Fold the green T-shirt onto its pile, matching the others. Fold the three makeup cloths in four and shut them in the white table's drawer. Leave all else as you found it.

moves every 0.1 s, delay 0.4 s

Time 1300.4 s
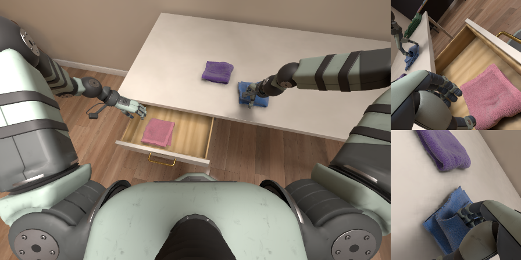C566 R565638350499599490506510599070t512498604i518581605m503580605r489581602e596538291 L434637327500600500400500503035t513484604i517437605m504437605r490437602e423534299 E500566

R496497485502500500500
R497499486
R498500488501500500500
R498500491
hold
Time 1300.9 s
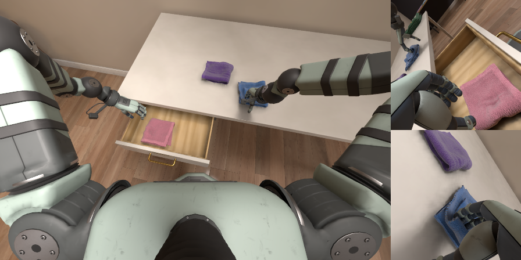C566 R562636342500600493506507600070t512498604i518581605m503581605r489581602e597536288 L434637327500600500400500503035t513484604i517437605m504437605r490437602e423534299 E500566

hold
hold
R502491497501497500500t500504500i500495500m500496500r500497500
R506483496502493500500t500506500i500493500m500495500r500493500
R509484497502489500500i500493500m500495500r500495500
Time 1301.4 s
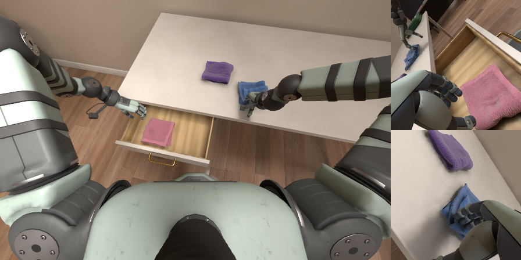C566 R561637338500600494507506600070t512498604i518581605m503581605r489581602e598535288 L434637327500600500400500503035t513484604i517437605m504437605r490437602e423534299 E500566

R511489499501485500500t500505500i500494500m500495500r500495500
R513492503501483500500t500505500m500495500r500495500
R515493506501482501500i500497500m500499500r500494500
R517494508501482501500t501515499i499491500m500496500r500497500e519513482
R519494509502481500500t500502500i500500501m500498500
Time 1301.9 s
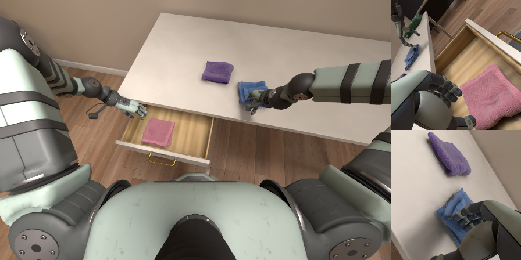C566 R565631338500600497490504599058t513504604i518573605m503575605r490575602e605534279 L434637327500600500400500503035t513484604i517437605m504437605r490437602e423534299 E500566

R520494509502482500500t500499500i500502500
R520495510501482500500i500504500
R519496510501482500500
R516498510501482500500
R515499510501482500500
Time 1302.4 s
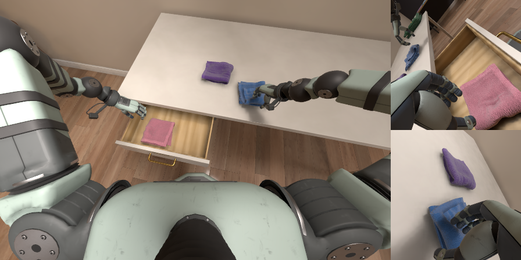C566 R574628342500600499457501590046t513511604i518569606m503571605r490571602e614540270 L434637327500600500400500503035t513484604i517437605m504437605r490437602e423534299 E500566

R514500509501482501500
R513502509501482501500
R513503509501482501500
R512503510501482501500
R512504511501482501500
